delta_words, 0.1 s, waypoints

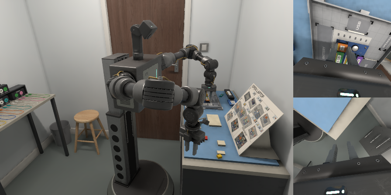R 190 605 719, 0 100 0, 68 0 -73, 31. L 480 648 1406, 0 100 0, -98 0 18, 29. Base. Camera 1509, -2 40 92, 100 4 0

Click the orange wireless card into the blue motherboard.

R left 1 tipaway 0 L down 8 tipaway 0 close 6 B500500500
